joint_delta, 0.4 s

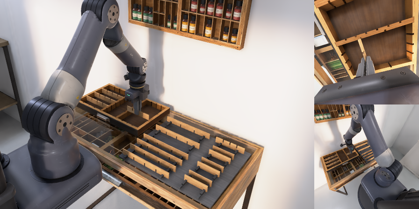R joints -9 52 83 -1 45 -80, 541 75 58, 0 -1 -100, 100 -1 0, 3. Torso joints 506. Base. Camera -343 -670 780, 70 50 -51, 60 -80 3

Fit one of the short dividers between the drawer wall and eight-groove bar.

R498501500501498501497 B500500500
